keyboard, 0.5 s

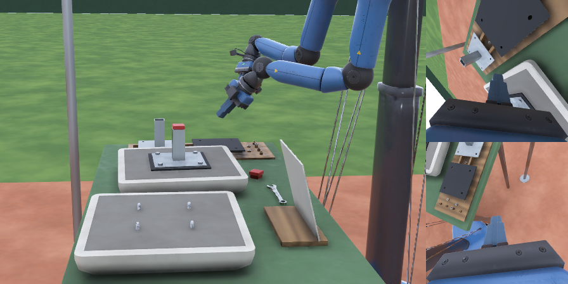R 115 398 2478, -36 84 -41, -57 15 81, 0. L 35 410 2004, -62 76 20, 47 57 -68, 0. Base. Camera 587, 0 25 97, 100 -1 0

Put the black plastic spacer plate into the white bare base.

R> a67 f27 s89 i13 q23 j20 L> d4 f30 w9 k38 e35 j12
